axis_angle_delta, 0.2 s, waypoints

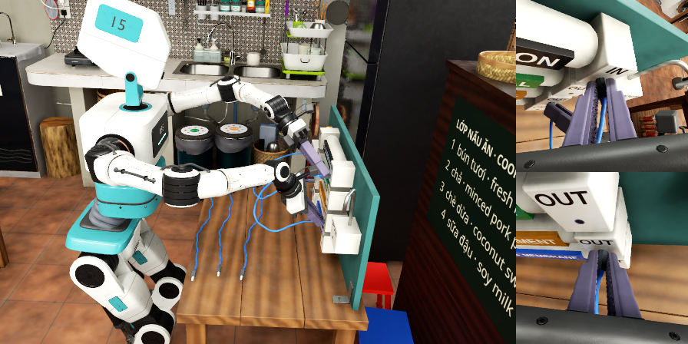R 668 -147 154, 57 30 -77, 3 -94 -34, 12. L 667 -137 312, 59 -56 -58, 2 -71 71, 12. Base. Camera 493 -1318 885, -2 90 -44, 100 4 4

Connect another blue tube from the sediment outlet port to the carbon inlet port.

right position: -0.2 0.1 -0.1; rotation: -0.08 -0.99 -0.14 0.8; gripper: 0.0
left position: -0.2 -0.1 -0.1; rotation: 0.20 -0.44 0.87 0.7; gripper: 0.0
base: -0.1 0.0 0.0
